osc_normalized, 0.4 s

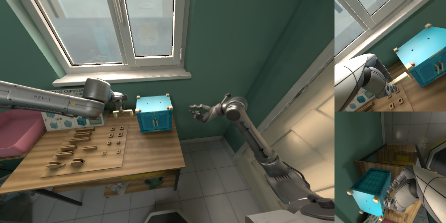R 614 -214 255, 56 83 -4, -2 -3 -100, 7, tips 16 33 134, 17 68 136, 7 47 80, -11 43 71. L 625 184 279, 3 0 -100, -100 -2 -3, 1, tips 17 -39 134, 17 -63 135, 7 -49 68, -11 -47 60. Base. Head -7 42. Camera 138 -10 695, 73 -9 -68, -12 -99 0

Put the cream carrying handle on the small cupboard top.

[0.000, -0.002, -0.001, 0.000, 0.000, 0.000, 0.85, 0.000, 0.000, 0.000, 0.000, 0.000, 0.000, 0.000, 0.000, 0.000, 0.000, 0.000, 0.000, 0.362, -0.468, 0.140, 0.000, 0.000, 0.000, 1.00, 0.000, 0.000, 0.000, 0.000, 0.000, 0.000, 0.000, 0.000, 0.000, 0.000, 0.000, 0.000, 0.000, 0.000, 0.000, 0.000, 0.000]
